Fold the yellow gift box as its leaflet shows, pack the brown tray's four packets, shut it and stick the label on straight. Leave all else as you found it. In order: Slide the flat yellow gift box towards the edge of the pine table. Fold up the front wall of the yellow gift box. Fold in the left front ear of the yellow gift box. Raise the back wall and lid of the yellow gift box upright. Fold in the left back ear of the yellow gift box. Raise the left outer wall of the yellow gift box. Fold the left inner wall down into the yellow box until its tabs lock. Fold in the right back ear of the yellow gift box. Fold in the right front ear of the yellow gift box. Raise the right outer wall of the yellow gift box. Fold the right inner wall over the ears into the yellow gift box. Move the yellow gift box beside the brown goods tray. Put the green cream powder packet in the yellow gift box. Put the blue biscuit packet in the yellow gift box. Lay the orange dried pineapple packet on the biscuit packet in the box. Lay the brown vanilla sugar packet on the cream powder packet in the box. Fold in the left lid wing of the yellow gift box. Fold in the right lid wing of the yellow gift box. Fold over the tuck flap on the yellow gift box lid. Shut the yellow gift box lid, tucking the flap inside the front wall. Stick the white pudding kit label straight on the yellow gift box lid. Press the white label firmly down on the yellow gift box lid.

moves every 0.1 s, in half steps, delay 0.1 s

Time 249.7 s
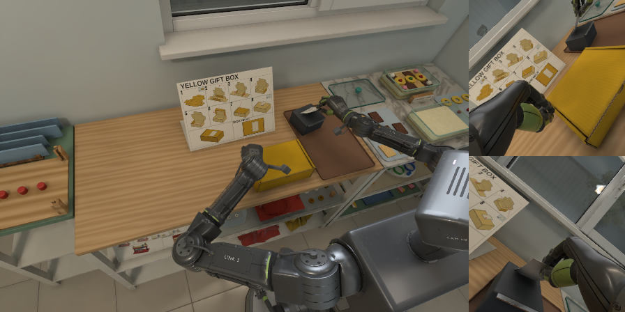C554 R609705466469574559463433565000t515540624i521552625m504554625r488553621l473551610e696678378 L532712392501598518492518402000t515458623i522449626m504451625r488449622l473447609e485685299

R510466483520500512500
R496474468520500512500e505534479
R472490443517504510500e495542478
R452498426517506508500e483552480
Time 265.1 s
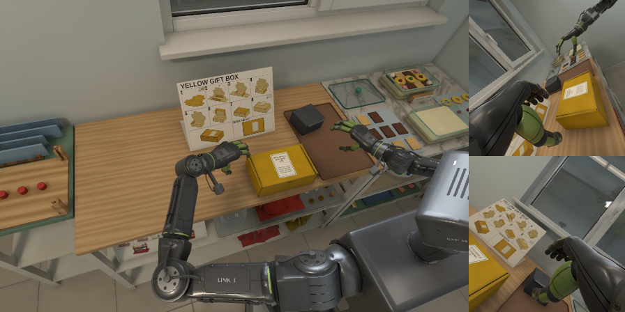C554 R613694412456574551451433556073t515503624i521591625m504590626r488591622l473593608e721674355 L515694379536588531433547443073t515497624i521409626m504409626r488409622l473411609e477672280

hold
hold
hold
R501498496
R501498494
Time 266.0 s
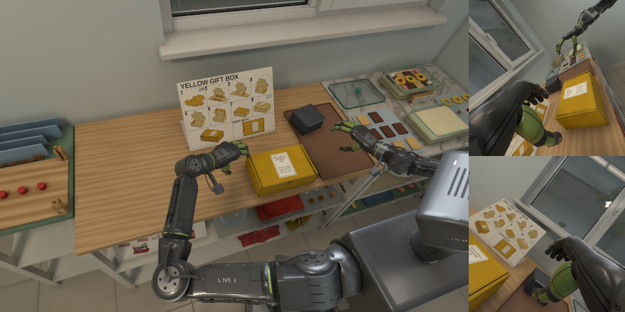C554 R613694412456574551452433556073t515503624i521591625m504590626r488591622l473593608e721674355 L515694379536588530433547442073t515497624i521409626m504409626r488409622l473411609e477672279

hold
hold
hold
hold
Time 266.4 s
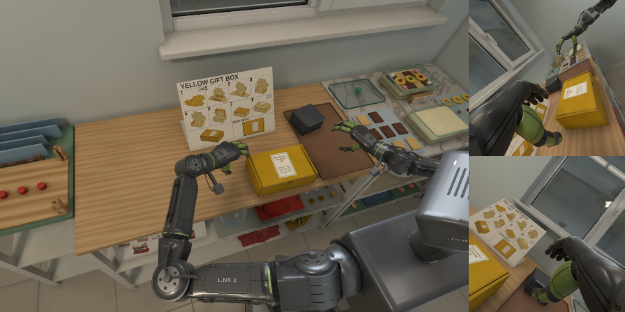C554 R613694412456574551452433556073t515503624i521591625m504590626r488591622l473593608e721674355 L515694379536588530433547442073t515497624i521409626m504409626r488409622l473411609e477672279

hold
hold
hold
hold
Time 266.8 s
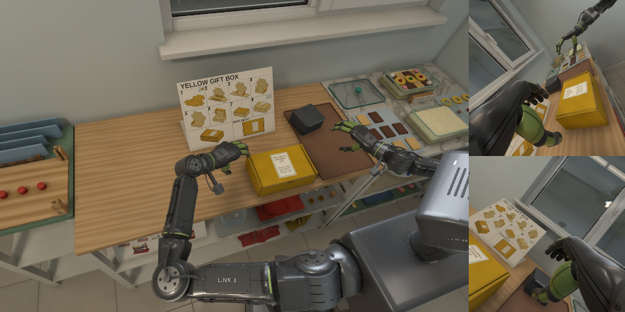C554 R613694412456574551452433556073t515503624i521591625m504590626r488591622l473593608e721674355 L515694379536588530433547442073t515497624i521409626m504409626r488409622l473411609e477672279

done
